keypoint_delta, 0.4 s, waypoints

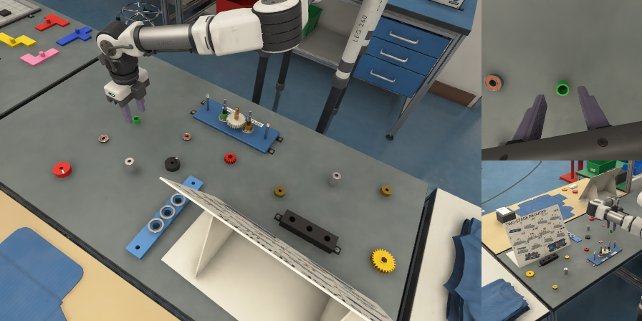R -246 621 633, 0 100 1, 46 -1 89, 44. Base. Camera 662, 7 79 61, 100 -9 0

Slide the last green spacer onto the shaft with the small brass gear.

R498522503507499511496499489 B500500500
